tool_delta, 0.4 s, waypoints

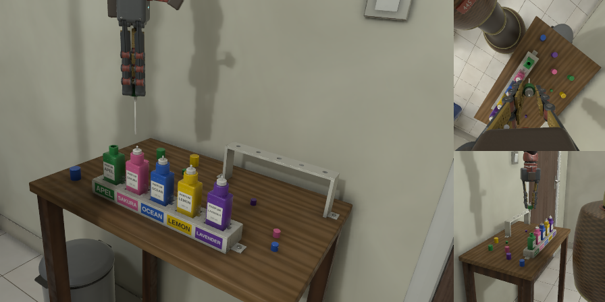R -175 173 754, 0 100 0, -10 0 100, 25. Base. Camera 433, 3 38 93, 100 -9 0

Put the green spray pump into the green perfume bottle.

R548503518500500445490 B500500500
